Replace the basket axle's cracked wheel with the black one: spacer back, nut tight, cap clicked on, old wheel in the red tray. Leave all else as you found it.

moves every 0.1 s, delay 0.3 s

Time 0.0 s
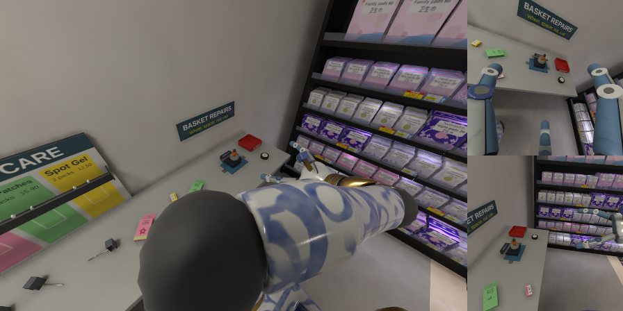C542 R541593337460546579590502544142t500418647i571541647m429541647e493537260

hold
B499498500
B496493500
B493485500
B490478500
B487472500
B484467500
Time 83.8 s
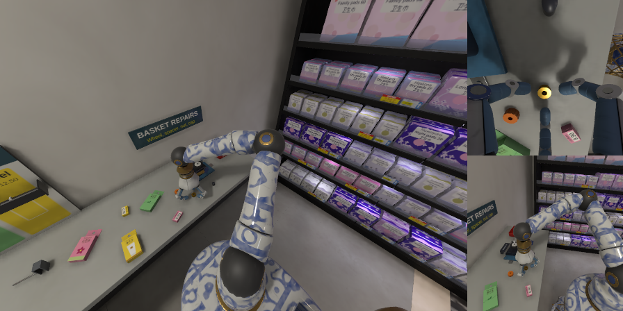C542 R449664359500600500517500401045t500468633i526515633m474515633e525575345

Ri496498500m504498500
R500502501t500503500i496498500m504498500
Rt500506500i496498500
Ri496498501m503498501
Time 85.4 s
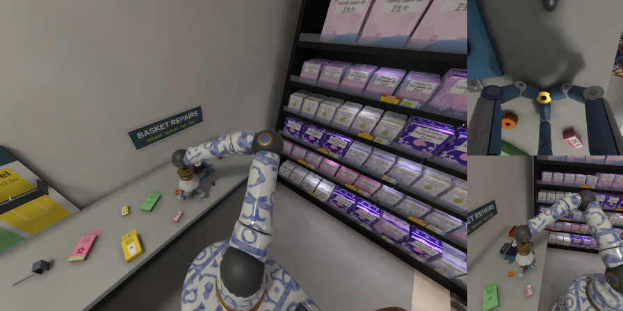C542 R449666359500600500517500401016t500481632i513508631m487507631e525575345

R500482500e504495495
R501467500e506489491
R501455501e506484487
R500451506e504485488
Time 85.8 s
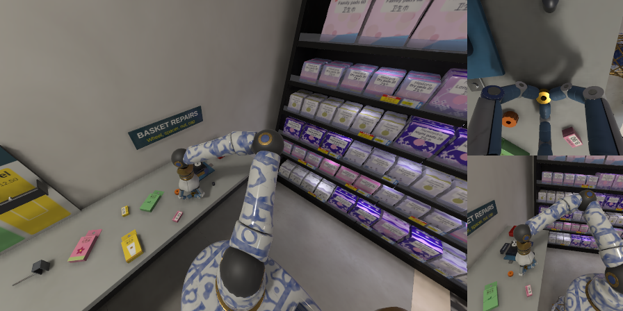C542 R449662359500600500517500401016t500481632i513508631m487507631e525574344

R500454514
R501463525
R501472534
R501481545
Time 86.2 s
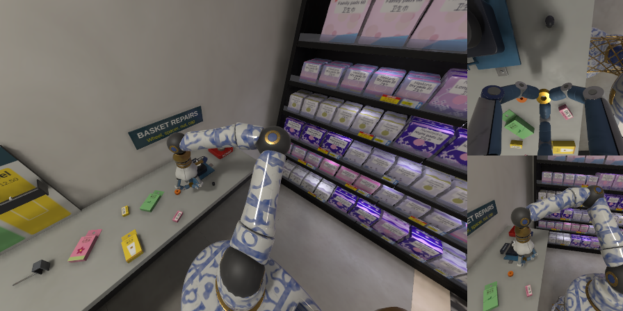C542 R449643362500600501517501401016t500481632i513508631m487507631e527568340

R501489551500500500500
R502494551
R502497547e483516515
R501502536
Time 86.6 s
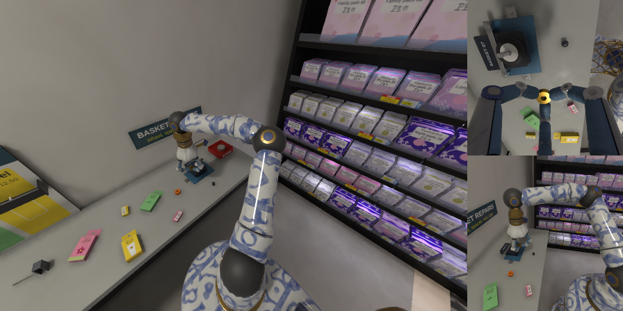C542 R450634380500600500517500401016t500481632i513508631m487507631e522570343

R501507523
R500508511
R500508504
R500505501
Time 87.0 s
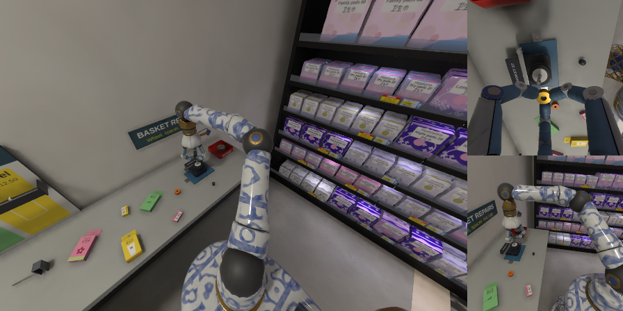C542 R450635395500600499517499401016t500481632i513508631m487507631e517576348

hold
hold
R500500500
hold
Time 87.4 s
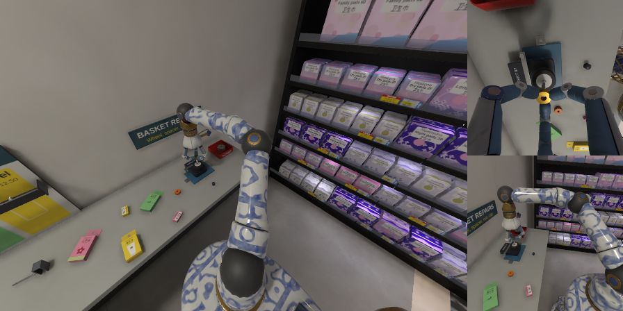C542 R450637396500600500517500401016t500481632i513508631m487507631e516577348

hold
R500501500
R500502500
R500503500
R500504500
R500505500
R500505500
R500505500
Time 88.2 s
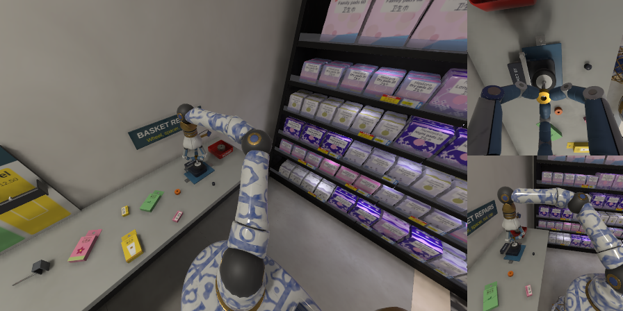C542 R450638396500600500517500401016t500481632i513508631m487507631e517578349

R500505500
R500505500
R500505500
R500505500
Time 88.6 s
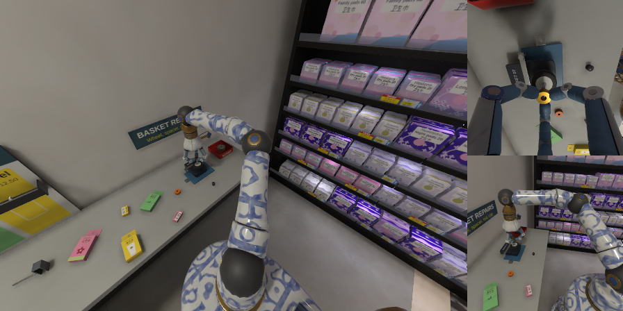C542 R450641396500600500517500401016t500481632i513508631m487507631e517578349

R500506500
R500506500
R500505500
R500505500
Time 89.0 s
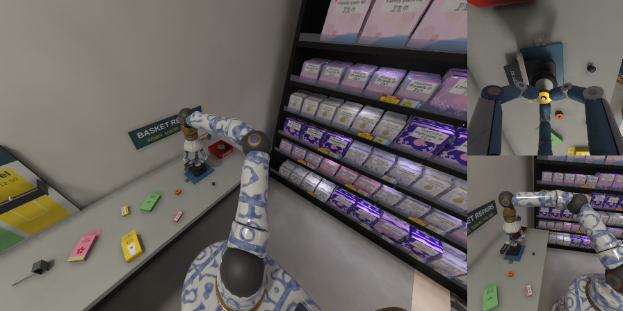C542 R450643396500600500517500401016t500481632i513508631m487507631e517579349

R500505500
R500505500
R500505500
R500505500
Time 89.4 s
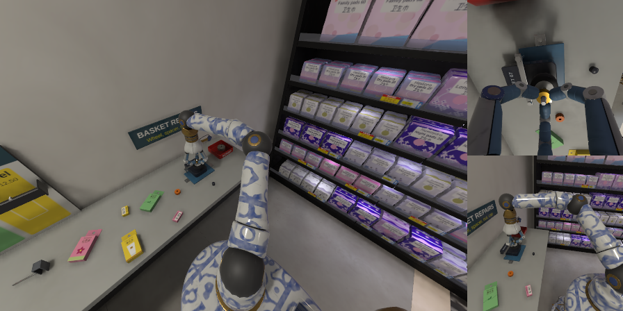C542 R450645396500600500517500401016t500481632i513508631m487507631e517580350

R500505500
R500504500e502505502
hold
hold
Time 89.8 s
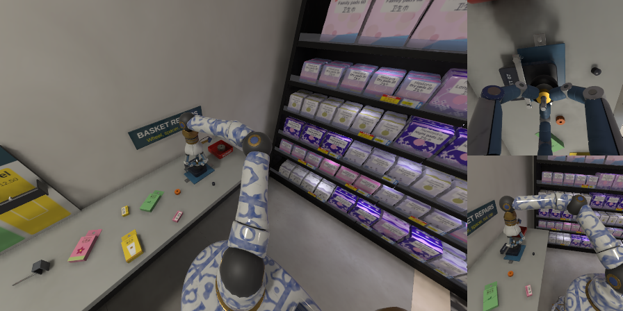C542 R450648396500600500517500401016t500481632i513508631m487507631e518581350

hold
R500500500500502500500t500503498i496497497m503498498
R500500500500503500500t500500499i499500500m501500500
R500499500500503500500t500499500i501500500m499500500
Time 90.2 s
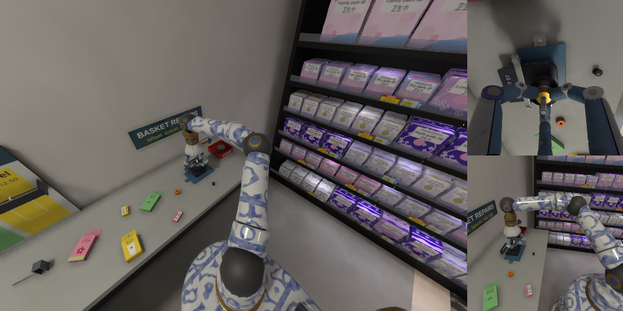C542 R450648396500600500517500401016t500481632i513508631m487507631e518582351

R500499500500503500500t500498500i502501500m498501500
R500499500500504500500t500498500i502501500
R500496500500503500500t500497500i503501500m498502500
R500485500500502500500t500492500i509504500m492505500
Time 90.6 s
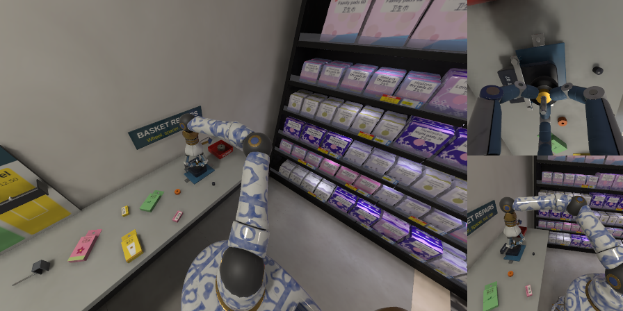C542 R450648396500600500513500401019t500480632i514509632m486508632e518581351

R500474499t500490501i511506501m489507501
R500468498t500493501i509505501
R498470496m494503501
R494479491500499500500i503501500
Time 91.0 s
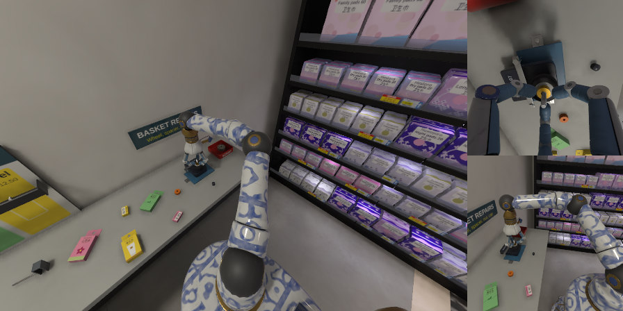C542 R450642396500600501509501400035t500472632i521512632m479512632e517578349

R490490484e498496498
R483500474500499500500
R477505465500498500500
R473507459499498500500
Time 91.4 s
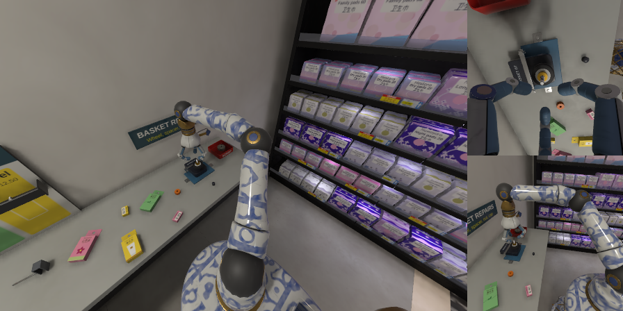C542 R448633393500600501510501401045t500469633i527515633m474515632e516574347

R472508457499498500500
R474513460499498500500e490498500
R478518465500498501500e491502503
R483525474500498501500
